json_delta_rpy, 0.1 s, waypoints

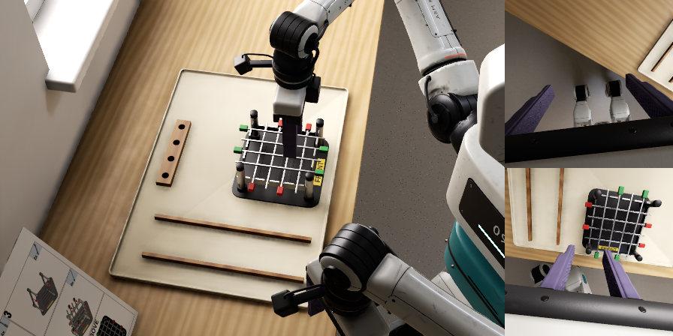R 297 -389 199, 0 0 -100, -61 -79 0, 50. L 441 24 263, 0 0 -100, 0 -100 0, 128. Camera 704 362 1260, -24 -55 -80, -90 44 -4

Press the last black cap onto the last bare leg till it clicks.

{"done": true}
